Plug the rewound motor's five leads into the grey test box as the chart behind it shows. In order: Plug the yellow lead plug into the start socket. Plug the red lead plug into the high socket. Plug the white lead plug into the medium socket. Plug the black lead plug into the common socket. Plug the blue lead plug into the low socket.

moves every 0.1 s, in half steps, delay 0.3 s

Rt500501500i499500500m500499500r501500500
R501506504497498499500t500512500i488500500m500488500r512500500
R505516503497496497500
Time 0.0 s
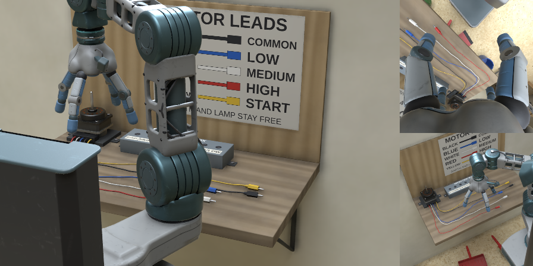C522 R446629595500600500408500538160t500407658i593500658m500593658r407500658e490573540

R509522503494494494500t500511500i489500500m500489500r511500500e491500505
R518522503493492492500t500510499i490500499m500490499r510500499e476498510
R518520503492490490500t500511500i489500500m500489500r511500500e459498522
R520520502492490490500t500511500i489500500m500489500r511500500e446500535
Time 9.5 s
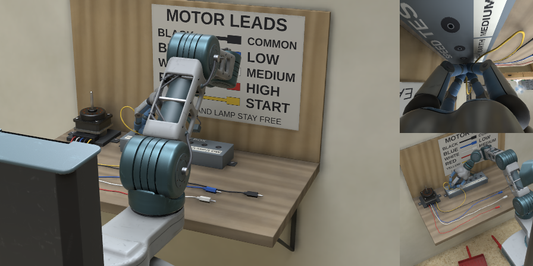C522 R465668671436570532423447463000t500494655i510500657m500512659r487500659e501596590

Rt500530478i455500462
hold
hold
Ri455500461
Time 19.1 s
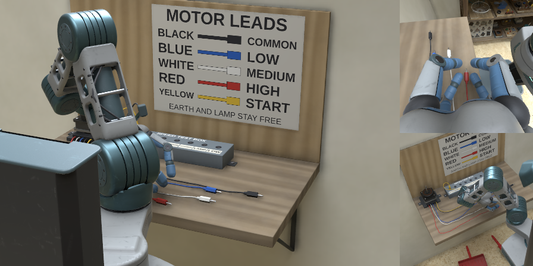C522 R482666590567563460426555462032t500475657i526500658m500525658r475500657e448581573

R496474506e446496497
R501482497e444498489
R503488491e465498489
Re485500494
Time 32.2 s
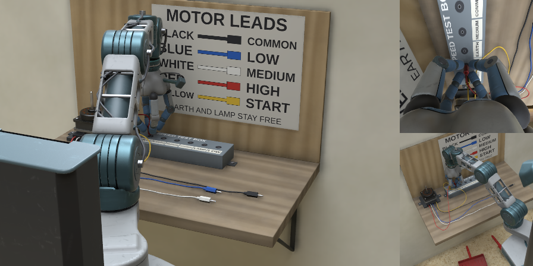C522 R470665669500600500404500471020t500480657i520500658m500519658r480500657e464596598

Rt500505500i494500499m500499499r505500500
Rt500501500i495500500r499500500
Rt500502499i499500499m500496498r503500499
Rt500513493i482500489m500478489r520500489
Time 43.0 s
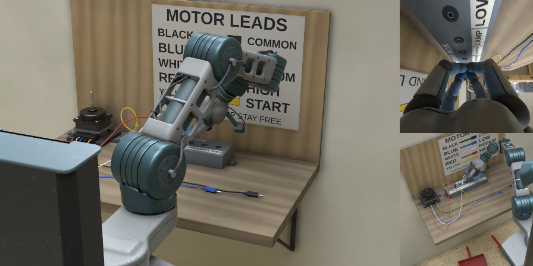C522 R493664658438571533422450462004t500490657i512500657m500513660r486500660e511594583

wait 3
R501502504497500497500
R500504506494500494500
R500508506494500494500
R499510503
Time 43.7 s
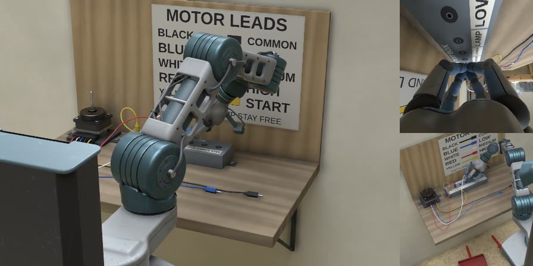C522 R493664658438571533422450462004t500490657i512500657m500513660r486500660e511595583

R500508500
R500506500
R500506500
R500506500
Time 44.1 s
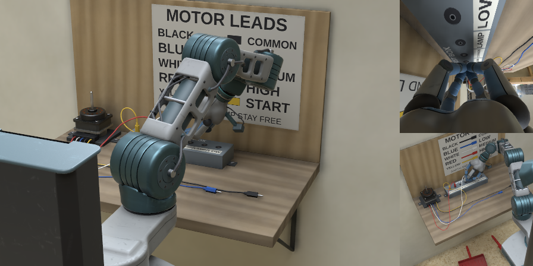C522 R493666659441574531420451464004t500490657i512500657m500513660r486500660e510595584

R500508500
R500508500
R500508500
hold
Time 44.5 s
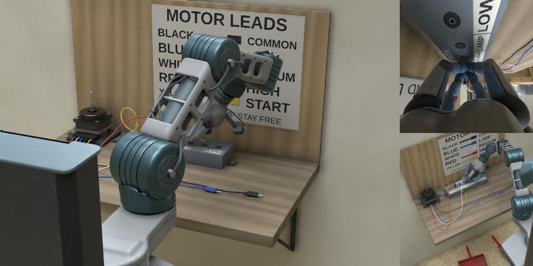C522 R493667659441574531420452464004t500490657i512500657m500513660r486500660e510595584

hold
R496498501494500489500m500489495
R495494504489500479500t500496500i502500500m500494496r506500496
R491490505484500472500t500487501i511500501m500504497r496500497
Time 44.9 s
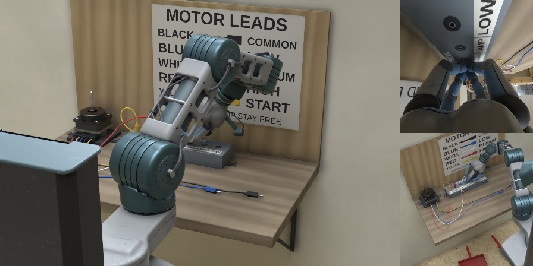C522 R493668659441574531420452464004t500490657i512500657m500513660r487500660e510596584

R491488505484500470500t500481501i517500501m500511498r490500498
R491488505484500470500t500485501m500512498r489500498
R487488506483500468500t500493500i508500500m500512499r489500499
R488494508483500468500t500499500i502500500r492500499
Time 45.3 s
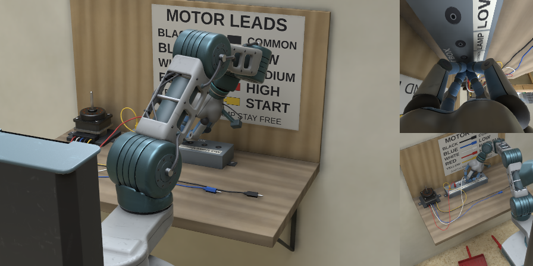C522 R492667659451583525415460467009t500486657i515500657m500514659r486500659e504593585

R488496508483500468500t500501500i499500500m500502500r497500500
R488498508482500466500t500502500m500499500r501500500
R488498508484502465500i498500500
R487498506485502469500m500498500
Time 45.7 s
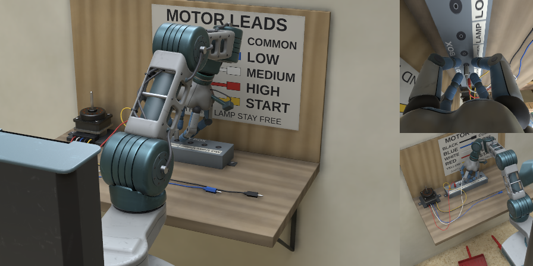C522 R491665660471594515407476471035t500472658i528500658m500526657r474500657e493590586

R489496504487500473500t500501500
R492498503490500482500i499500500
Rt500501500
hold
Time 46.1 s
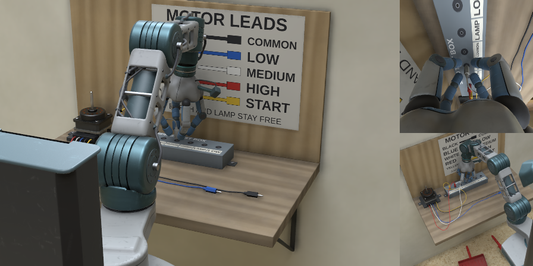C522 R489665661492600503404494473032t500474658i526500658m500525657r475500657e480589590

Rt500501500i499500500
hold
Rt500505500i495500500m500496500r504500500
Rt500505500i495500500
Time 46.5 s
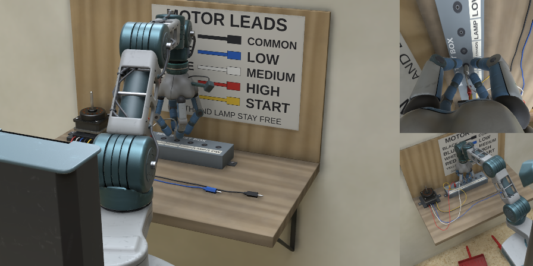C522 R489665661500600499404500474031t500475658i526500658m500525657r475500657e475590592

Rt500505500i495500500m500496500r504500500
Rt500505500i495500500m500496500r504500500
Rt500505500i495500500m500496500r504500500
Rt500505500i495500500m500496500r504500500
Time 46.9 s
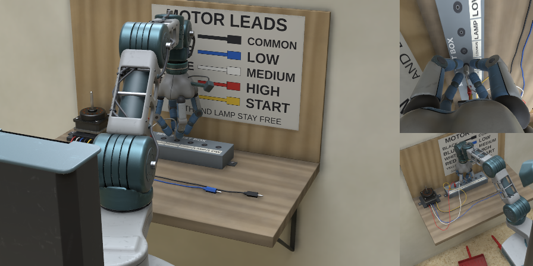C522 R488665661500600499404500474025t500479658i522500658m500522657r478500657e475590592

Rt500505500i495500500m500496500r504500500
Rt500505500i495500500m500496500r504500500
Rt500505500i495500500m500496500r504500500
Rt500501500i494500500m500501500r499500500
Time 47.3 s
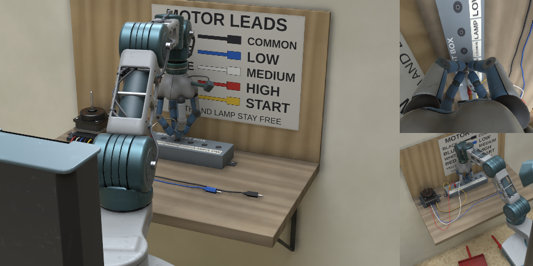C522 R488665661500600499404500474015t500484658i517500658m500518657r482500657e475590592

Rt500502499i498500499m500498499r501500499
Rt500514492i481500489m500481490r519500490
Rt500523486i469500478m500468480r532500480
Rt500523485i468500476m500467478r533500478
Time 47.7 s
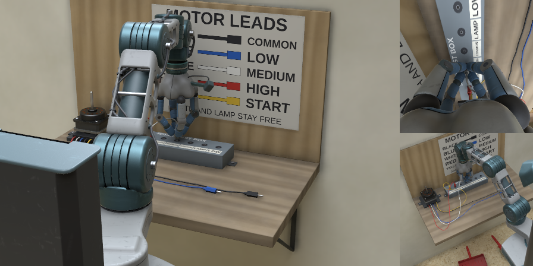C522 R488665661500600499404500474009t500488659i513500658m500516658r484500658e475590592

hold
hold
hold
hold
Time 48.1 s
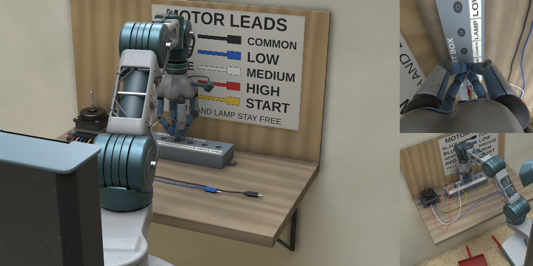C522 R488665661500600499404500474005t500490657i510500657m500514657r486500657e475590592

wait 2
R500500500
R500504500
R500508500
R500512500t500523485i468500475m500466476r534500476
R500516500500500500500t500525483i464500471m500463472r537500472
R500520500t500528480i461500467m500459468r540500468
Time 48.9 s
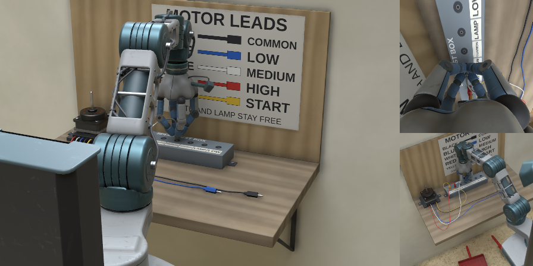C522 R488665662500600499404500474005t500490657i510500657m500514657r486500657e475590592

R498522501t500529479i460500465m500458466r542500466
hold
hold
R498506501t500528479m500459466r541500466
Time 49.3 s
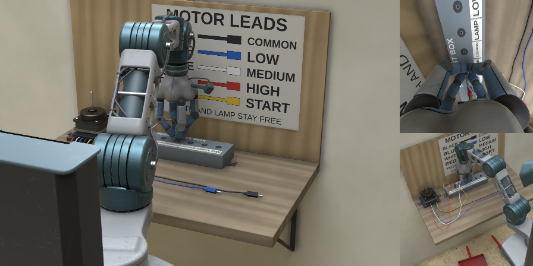C522 R489667661500600500404500474004t500491657i509500657m500514657r486500657e475590592

R498500501t500519486i471500477m500469477r531500477
R498498501t500499496i495500493m500491493r508500493
R498494501t500486501i514500500m500509500r491500500
R502482499t500484502i516500501m500512501r488500501
R504466494t500483503i517500502m500513502r487500502e491494492
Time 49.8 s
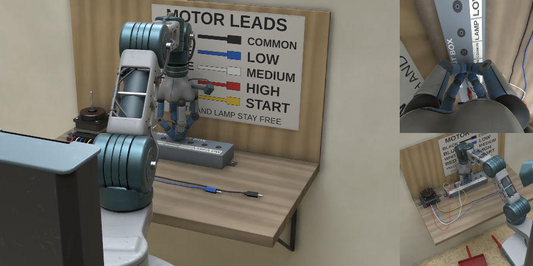C522 R489667661500600499404500474005t500491656i510500657m500514657r486500657e475590592

R511452484501500496500t500493501i509500502m500508502r492500502e488486483
R517440475501498491500t500499500i502500501m500502501r498500501e485478475
R527444461501498483500m500499500r501500500e477474474
R532458451500498475500t500502500
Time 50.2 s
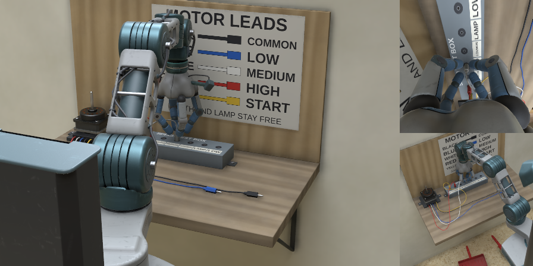C522 R489663661500600499404500473030t500475658i523500657m500524657r476500657e474590591

R537472439498496469500
R544482429496496468500
R550494422494498468500
R552502422494500470500
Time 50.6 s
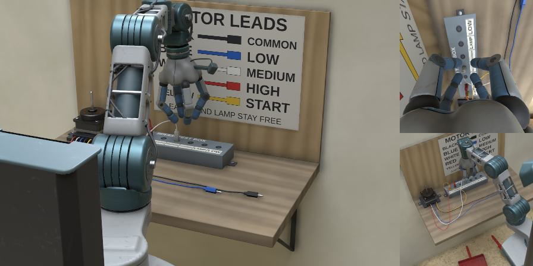C522 R494652654511599501405511472033t500474658i526500658m500526658r474500658e470584585

R552508423492500471500
R553512425491500473500
R552518428490498476500
R552522428488498477500
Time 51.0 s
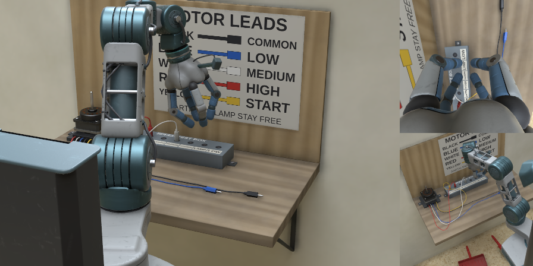C522 R505649639532595500410530470032t500475658i526500658m500526658r474500658e467578575

R550526429486500477500
R551532430484500478500
R551536430482500477500
R547540434480498477500
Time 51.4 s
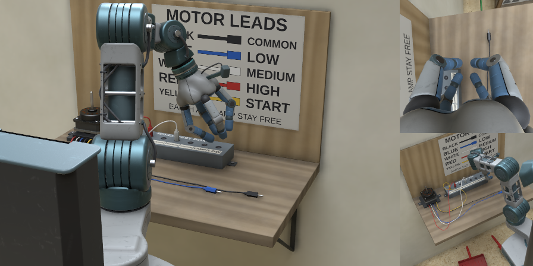C522 R516653624548587495417544466032t500475658i526500658m500526658r474500658e467575566

R539542445478498478500
R533544453478498480500
R526544464479496482500
R520542470480496484500
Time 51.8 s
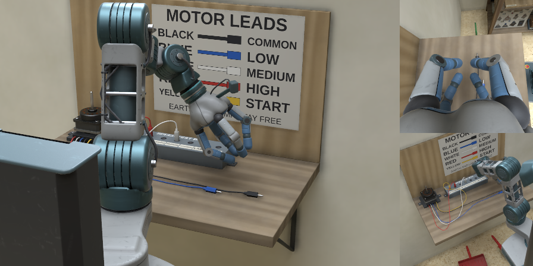C522 R527660609562577485425552459032t500475658i526500658m500526658r474500658e468575566

R511534484486498490500
R504522492494498496500
R501510496
R499504498
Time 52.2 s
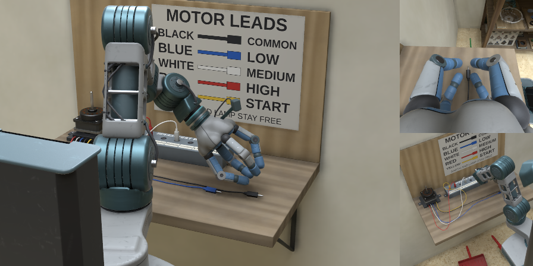C522 R534669600572565476433555450032t500475658i526500658m500526658r474500658e468579576

hold
hold
R500512500500502500500t500505500i494500500m500494500r505500500
R501526502
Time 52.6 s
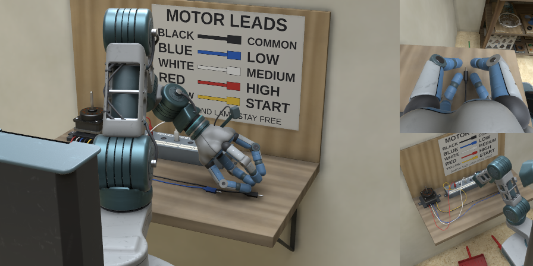C522 R534672599574563475435555448032t500475658i526500658m500526658r474500658e468580579

R501526502t500505500i494500500r505500500
R500518500t500506500i494500500m500494500r505500500
R499510498t500505500i494500500m500494500r505500500
Rt500506500i494500500m500494500r505500500
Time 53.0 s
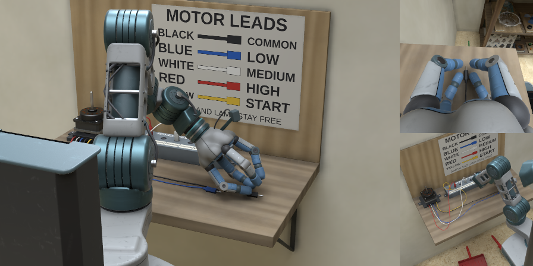C522 R534673599574563474435555448028t500477658i523500658m500523658r476500658e468582581

R500502500t500506500i494500500m500494500r506500500
Rt500506500i494500500m500493500r506500500
Rt500506500i494500500m500493499r507500499
R502502499t500506499i494500499m500491498r508500498
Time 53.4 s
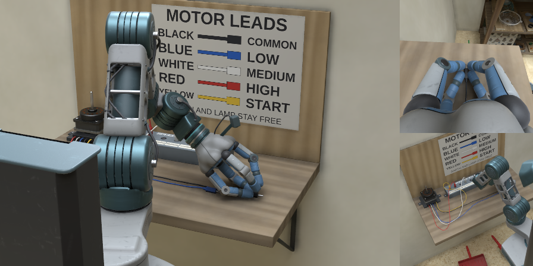C522 R535677599574562474435555448013t500484658i516500658m500516658r482500658e469583583

R502504499t500506499i494500499m500491498r509500498
Rr510500498
Rm500491497
Rt500506497i492500496m500489495r509500495
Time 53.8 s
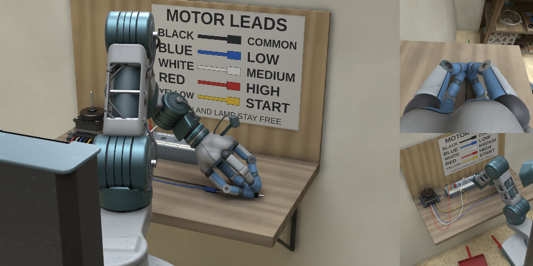C522 R534677599574563474435555448006t500490659i511500659m500514660r484500660e469583583

R504504499t500507496i490500495m500487494r511500494
R504500499i491500495
R502492499t500506497
R502486499
R504478505502502506500
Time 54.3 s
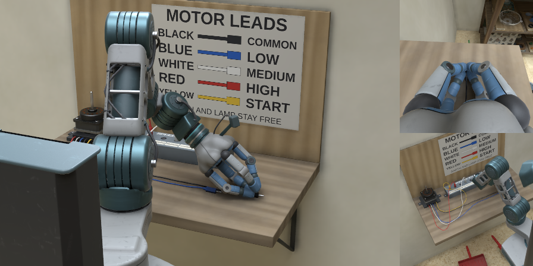C522 R534677599574563474435555448004t500491659i511500659m500514661r484500660e469583583

R506472511506502513500t500505497i492500496
R506464517511502521500
R503458522513502527500
R501456529512502530500t500505497i493500496
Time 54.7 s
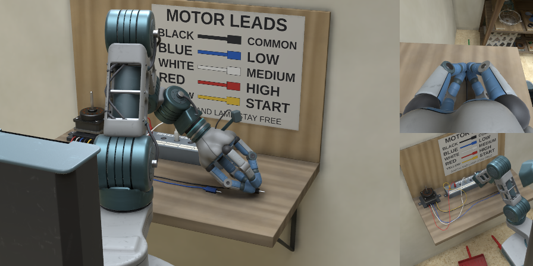C522 R535674600571565474433554449003t500491659i511500659m500513661r484500660e469581580

R498460532512502530500r511500495
R492464539514504529500t500504497
R488466540515504531500
R486470540515502531500i494500496
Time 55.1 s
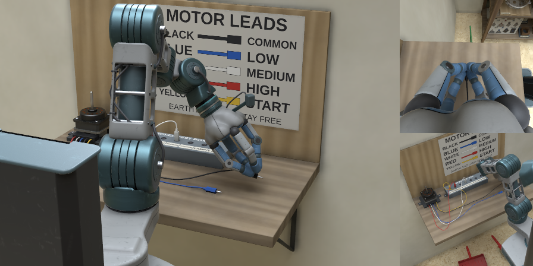C522 R535665605557580480422544455003t500491658i511500659m500513660r485500660e473577569

R483476544514502529500
R479478545514502529500t500504498
R478482547515504531500t500503498
R475484546515504531500i494500497
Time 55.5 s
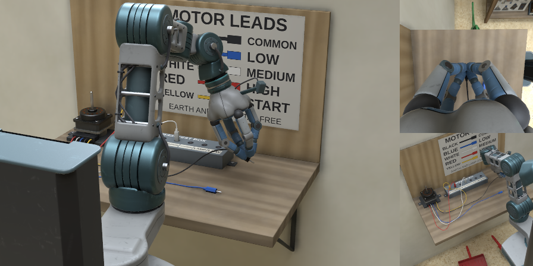C522 R531659614537592488413530460003t500490658i511500658m500512660r485500660e478575565

R473488547515502531500
R472492547515502531500i495500497e523504505
R472496547515504531500
R470498548515504531500t500503498
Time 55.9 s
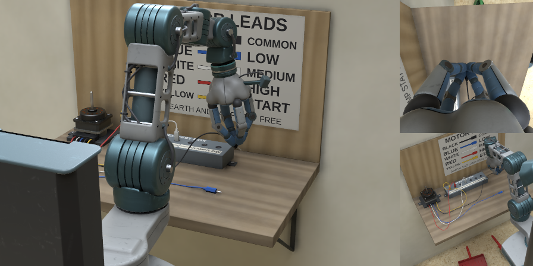C522 R525655625517599496408514464003t500490657i511500658m500512660r486500660e482576565

R471500546517504532500
R470504544517502532500
R470508542515502533500
R469514540516504535500i495500497
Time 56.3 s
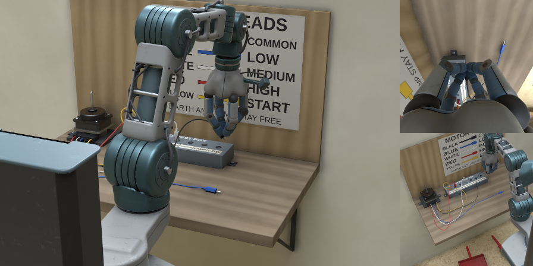C522 R518654635496600506406498467003t500490657i511500658m500512660r486500660e488577568

R470516537516504535500t500502498
R469516534516504535500t500502499
R470518531514504535500
R473522528514502535500
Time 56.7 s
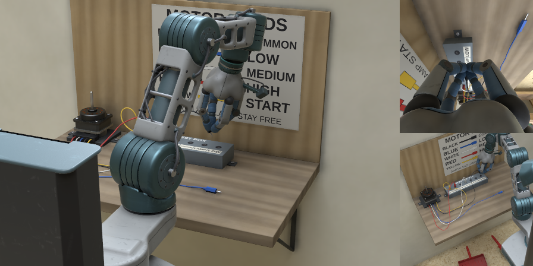C522 R512655644475595517407481467003t500490657i511500658m500512660r486500660e499582572

R477524525515502533500
R480524522515504531500
R482524516512504530500
R487524513509504522500
